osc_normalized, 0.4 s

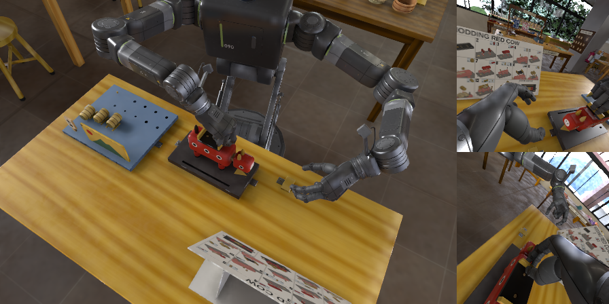R 497 64 140, 1 3 -100, 16 99 4, 1, tips 16 38 124, 23 54 125, 7 53 125, -10 42 56, -22 42 51. L 566 304 155, -18 -77 -61, -98 22 1, 58, tips 15 -10 124, 24 -83 125, 6 -83 125, -10 -40 66, -22 -39 60. Base. Camera 1017 228 900, -53 -15 -83, -29 96 1

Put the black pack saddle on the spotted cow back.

[0.000, -0.002, -0.011, 0.006, -0.001, 0.000, 1.00, 0.000, 0.000, 0.000, 0.000, 0.000, 0.000, 0.000, 0.000, 0.000, 0.000, 0.000, 0.000, 0.000, 0.000, 0.000, 0.000, 0.000, 0.000, 0.000, 0.000, 0.000, -0.21, 0.000, 0.000, 0.000, 0.000, 0.000, 0.000, 0.000, 0.000, 0.000, 0.000, 0.000, 0.000, 0.000, 0.000, 0.000, 0.000, 0.000, 0.000]
